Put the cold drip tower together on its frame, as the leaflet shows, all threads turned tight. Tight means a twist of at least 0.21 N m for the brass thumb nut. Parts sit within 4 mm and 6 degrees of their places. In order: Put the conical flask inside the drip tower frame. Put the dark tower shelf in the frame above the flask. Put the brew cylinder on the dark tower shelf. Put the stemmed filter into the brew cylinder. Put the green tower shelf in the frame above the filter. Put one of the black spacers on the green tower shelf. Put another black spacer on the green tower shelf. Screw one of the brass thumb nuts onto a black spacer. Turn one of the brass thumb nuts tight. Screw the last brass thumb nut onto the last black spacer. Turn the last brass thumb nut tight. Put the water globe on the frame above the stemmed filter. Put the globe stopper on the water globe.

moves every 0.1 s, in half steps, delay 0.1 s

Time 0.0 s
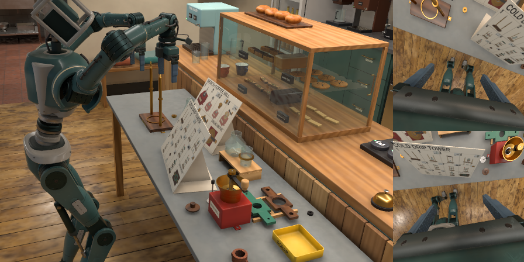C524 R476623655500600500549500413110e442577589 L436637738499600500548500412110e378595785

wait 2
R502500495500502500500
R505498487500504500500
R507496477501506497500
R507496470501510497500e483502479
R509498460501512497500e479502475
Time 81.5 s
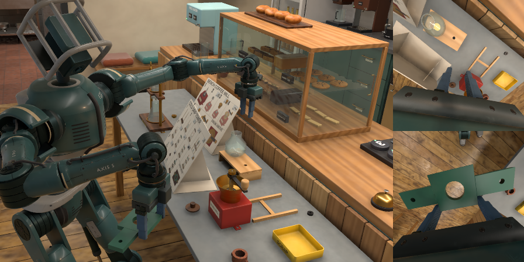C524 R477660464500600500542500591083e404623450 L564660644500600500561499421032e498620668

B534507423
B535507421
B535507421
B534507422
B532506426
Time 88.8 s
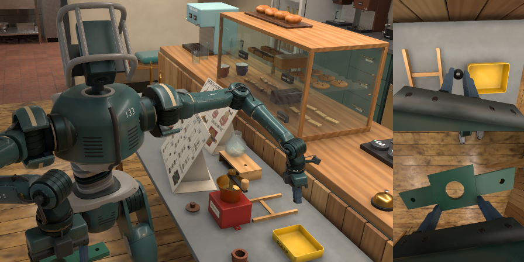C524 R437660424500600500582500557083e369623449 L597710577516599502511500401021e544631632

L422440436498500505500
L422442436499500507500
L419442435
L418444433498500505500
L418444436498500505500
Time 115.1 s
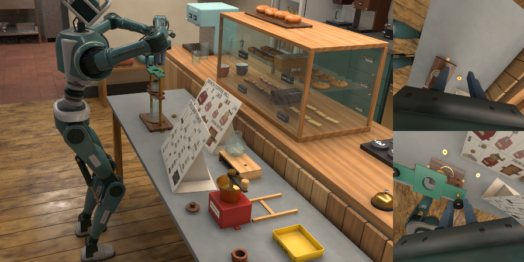C524 R458648793500600499583500445023e461602719 L440675864500600500581501559042e376615905

R500518500
R498520501
R498522501
R500524500501500502500
R500524500
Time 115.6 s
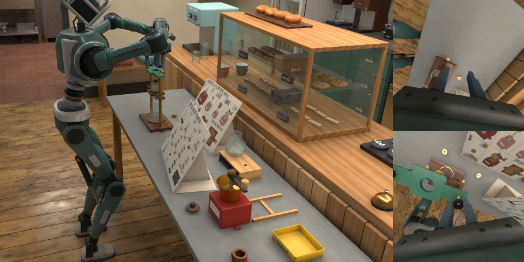C524 R458653793500600499583500445023e462604719 L440675864500600500581501559042e376615905

R500522500
R500522500
R500520500
R500520500
R500520500
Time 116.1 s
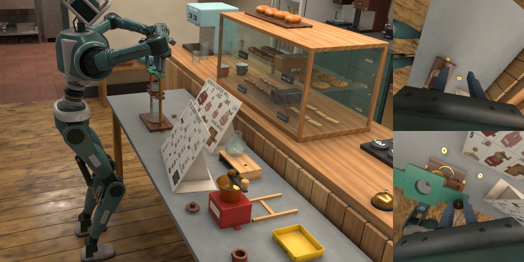C524 R458659793499600500583501445023e463607719 L440675864500600500581501559042e376615905

R500518500
R500512500
hold
hold
R500502500500500500519
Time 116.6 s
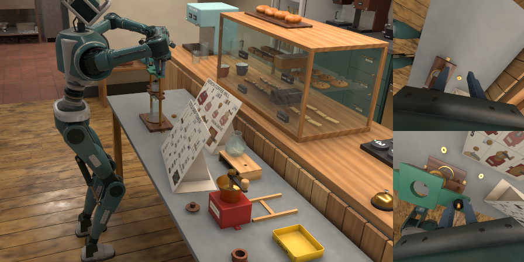C524 R458662793499600500583501445023e463608718 L440675864500600500581501559042e376615905

hold
hold
hold
hold
hold
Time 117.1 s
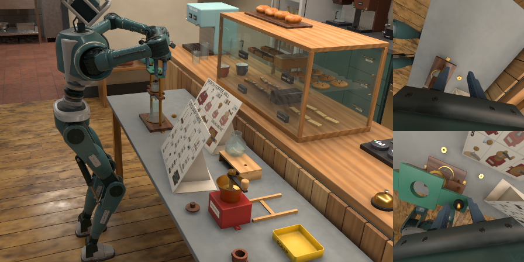C524 R458662793499600500583501445042e463608718 L440675864500600500581501559042e376615905

hold
hold
R500488500
R500472500
R502452499e491474500
R509444496500500500508
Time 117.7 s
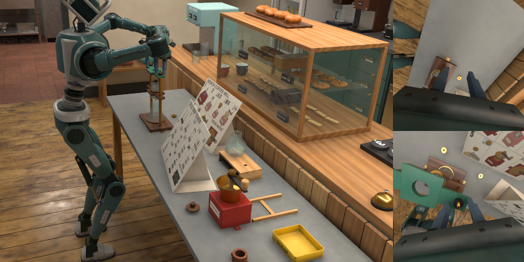C524 R458658793499600500583501445042e462605718 L440675864500600500581501559042e376615905

R535462476500502500500
R566492457500504500500
R580526445
R577552447500502500500
R565574455499502498500e501534466
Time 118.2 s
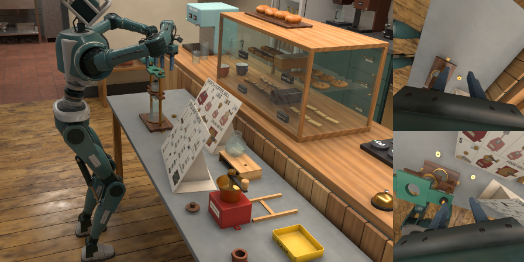C524 R471655784499600500582501443050e462609709 L440675864500600500581501559042e376615905

R557586461499504498500
R547594468
R538600473500502500500
R529604477500502500500
R523606482499504498500e504542494
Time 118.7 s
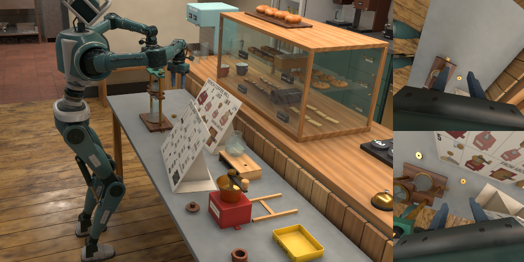C524 R484679776499600500581501441050e463620704 L440675864500600500581501559042e376615905

R515608486e504542498
R511610490e504540503
R507610492500502500500
R504610494
R502610495500504500500
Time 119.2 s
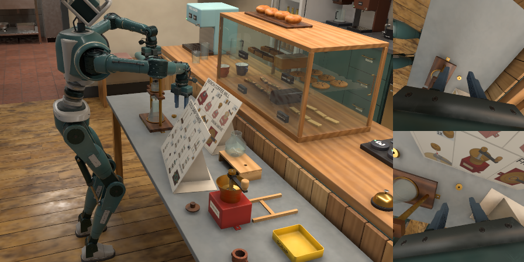C524 R488707773499600500580500439050e464632706 L440675864500600500581501559042e376615905

R500606496
R499588498501502497500
R498566501e501526515
R500534500
hold
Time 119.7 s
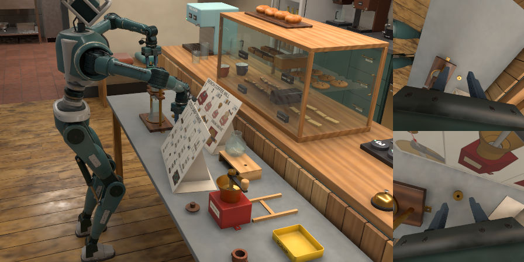C524 R488730772500600500578500438050e464641710 L440675864500600500581501559042e376615905

hold
R500500500
hold
R501506502500502500500
R501514502500504500500
R501524502500506500500
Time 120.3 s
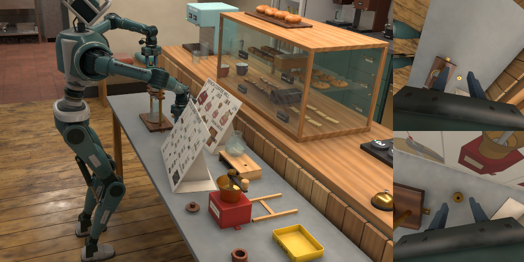C524 R488731772500600500578500437050e464642710 L440675864500600500581501559042e376615905

R501532502500506500500
R501534502500504500500
R498530501500502500500
R500522500
R500516500
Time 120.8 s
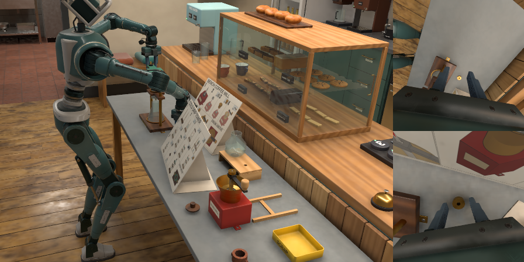C524 R488739773500600500575500434050e464647713 L440675864500600500581501559042e376615905

hold
R500502500
hold
R500500500500500500467
hold
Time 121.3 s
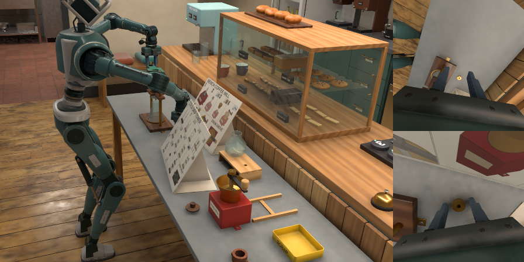C524 R488740773500600500575500434048e463647713 L440675864500600500581501559042e376615905

hold
hold
hold
hold
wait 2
R500482500 L524530499496500495508
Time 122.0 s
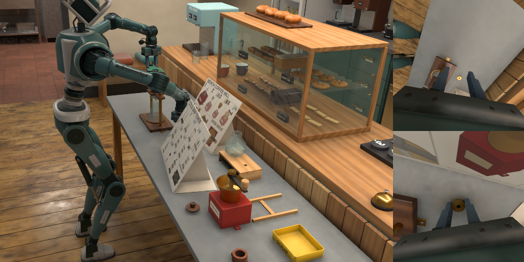C524 R488740773500600500575500434029e463647713 L440675864500600500581501559042e376615905

R500462500500496500500 L550560498489500492500
R502444499500486500500 L566580494487500491500
R499436498501474502500e503462483 L572582487486500489500
R496430497501466502500 L573582476488500488500
R495430498498462501500 L572582465487500486500
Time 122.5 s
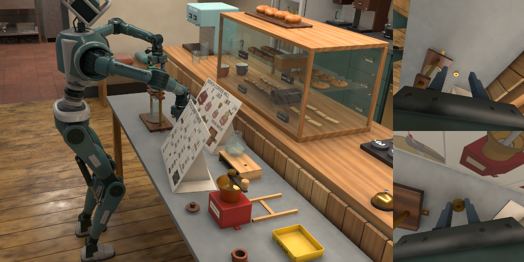C524 R488728773500600501583500445029e464640709 L454692862506599490580501559050e386626901

R494432501498462501500 L570578452485500487500
R494432501500462500500 L565576442485500487500
R491432500501462502500 L559574434485500487500
R489432501501462502500e498464487 L552576428487500486500
R490432503498462501500 L542578426487500486500
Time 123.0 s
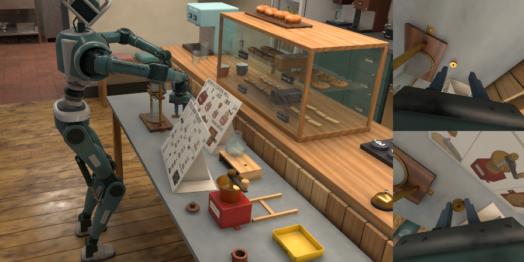C524 R486710772500600500597500477029e463631704 L470712848516596477580501559050e398640892

R489432505500462500500 L529578428486500489500
R487432506500464500500 L518572449489500492500e518544469
R487432506500464500500 L509558473495500494500
R486432507498462501500 L502534490
R485432510499462503500
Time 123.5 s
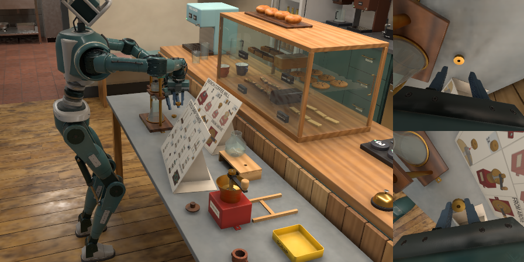C524 R483692773500600500599500510029e462623702 L476730835523592469580500560050e402650885

R484432512501462502500
R484434512500462500500e497470504
R480436514500462500500e498468510
R479436517500462500500e498470510
R479436517500462500500e498474510
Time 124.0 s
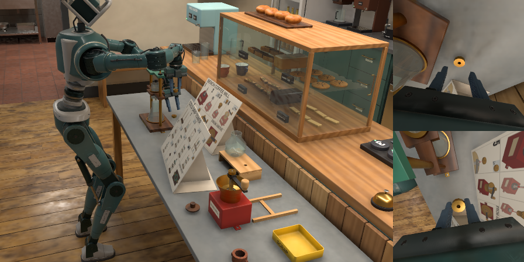C524 R478675777500600500590500544029e462616704 L476730835523592469580500560050e402650885

R477436518500464500500e499474516
R474438519501464502500e499474516
R473438522501462502500e499472521
R472440525500462500500
R470444526500462500500
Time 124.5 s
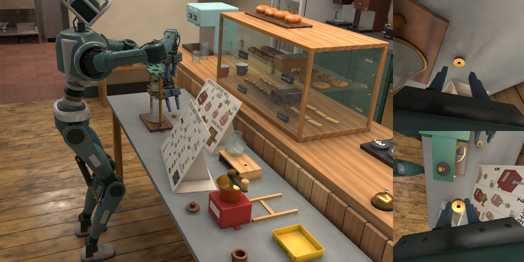C524 R471659782500600500570500572029e461609708 L476730835523592469580500560050e402650885

R467448527500462500500
R465452528500462500500
R466456530500462500500
R466464530501462502500
R469478528500464500500
